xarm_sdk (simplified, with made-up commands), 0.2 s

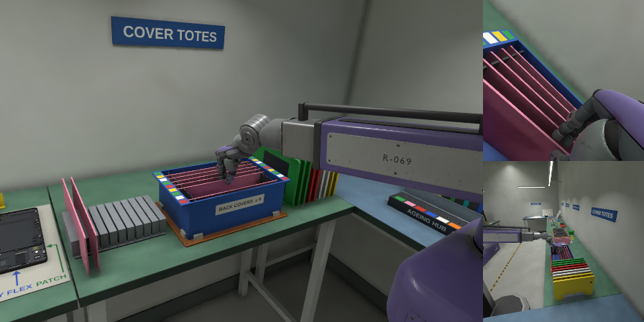R 712 95 114, 11 -11 -99, 99 -3 11, 10, tips 14 35 121, 23 59 122, 7 61 122, -7 29 65, -17 31 57. Base. Camera -21 591 539, 74 -55 -38, -57 -82 9
arm.set_servo_cartesian([712.3, 94.8, 114.1, 173.4, 5.9, 87.8])
arm.set_gripper_position(91)
arm.move_thumb(13.5, 35.2, 121.4)
arm.move_index(23.0, 59.1, 122.2)
arm.move_middle(6.7, 61.4, 122.3)
arm.move_ring(-7.4, 28.9, 65.2)
arm.move_little(-16.8, 30.8, 56.7)
base.move(0.0, 0.0, 0.0)

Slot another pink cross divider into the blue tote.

arm.set_servo_cartesian([715.2, 114.4, 138.2, 173.3, 6.4, 92.3])
arm.set_gripper_position(57)
arm.move_thumb(15.5, 38.2, 121.4)
arm.move_index(23.0, 58.1, 122.2)
arm.move_middle(5.7, 60.4, 122.3)
arm.move_ring(-8.4, 30.9, 77.2)
arm.move_little(-17.8, 32.8, 70.7)
base.move(0.0, -0.1, 0.0)
